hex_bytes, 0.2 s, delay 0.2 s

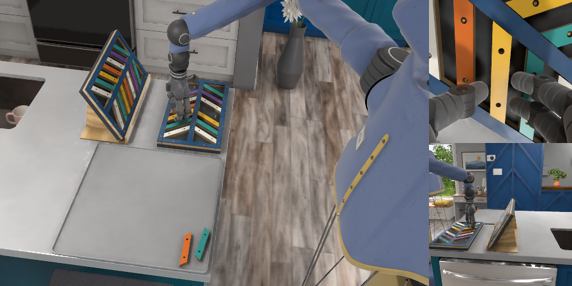R -70 1178 1452, 0 100 0, 47 0 -88, 24, tips 0 -25 176, 15 21 177, -15 21 177. Base. Camera 2149, 4 67 74, 100 -6 0

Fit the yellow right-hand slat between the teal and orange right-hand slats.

8507627F77F3824800D1D8008167FB800800800800800800800800800
